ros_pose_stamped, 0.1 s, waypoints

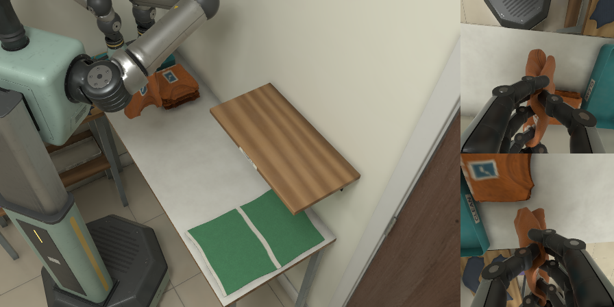R 478 -117 1029, -4 3 -100, -61 -79 0, 1, tips 0 -5 144, 23 -3 144, 0 14 148, -23 2 145. L 400 -56 1027, 3 -4 -100, 60 80 -1, 4, tips 0 9 144, 23 6 143, 0 -13 147, -23 -2 146. Base. Camera -624 -837 2130, 59 21 -78, 35 -94 1
right_pose: {position: {x: 0.4776, y: -0.1174, z: 1.0290}, orientation: {x: -0.946, y: 0.323, z: 0.023, w: 0.007}}
right_gripper: {position: 0.0011}
right_thumb: {thumb_x: 0.0000, thumb_y: -0.0051, thumb_z: 0.1437}
right_index: {index_x: 0.0230, index_y: -0.0027, index_z: 0.1439}
right_middle: {middle_x: 0.0000, middle_y: 0.0138, middle_z: 0.1479}
right_ring: {ring_x: -0.0230, ring_y: 0.0016, ring_z: 0.1452}
left_pose: {position: {x: 0.4003, y: -0.0560, z: 1.0270}, orientation: {x: 0.316, y: 0.949, z: -0.014, w: 0.020}}
left_gripper: {position: 0.0045}
left_thumb: {thumb_x: 0.0000, thumb_y: 0.0088, thumb_z: 0.1437}
left_index: {index_x: 0.0230, index_y: 0.0063, index_z: 0.1434}
left_middle: {middle_x: 0.0000, middle_y: -0.0134, middle_z: 0.1469}
left_ring: {ring_x: -0.0230, ring_y: -0.0017, ring_z: 0.1460}
base: {forward: 0.0000, left: 0.0000, turn_left: 0.000}

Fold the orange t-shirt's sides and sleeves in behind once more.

right_pose: {position: {x: 0.4689, y: -0.1172, z: 1.0338}, orientation: {x: -0.946, y: 0.322, z: 0.020, w: 0.009}}
right_gripper: {position: 0.0000}
right_thumb: {thumb_x: 0.0000, thumb_y: 0.0047, thumb_z: 0.1383}
right_index: {index_x: 0.0230, index_y: -0.0030, index_z: 0.1437}
right_middle: {middle_x: 0.0000, middle_y: 0.0027, middle_z: 0.1443}
right_ring: {ring_x: -0.0230, ring_y: -0.0011, ring_z: 0.1440}
left_pose: {position: {x: 0.3911, y: -0.0562, z: 1.0309}, orientation: {x: 0.316, y: 0.948, z: -0.013, w: 0.024}}
left_gripper: {position: 0.0000}
left_thumb: {thumb_x: 0.0000, thumb_y: 0.0005, thumb_z: 0.1391}
left_index: {index_x: 0.0230, index_y: 0.0066, index_z: 0.1432}
left_middle: {middle_x: 0.0000, middle_y: -0.0044, middle_z: 0.1439}
left_ring: {ring_x: -0.0230, ring_y: 0.0019, ring_z: 0.1436}
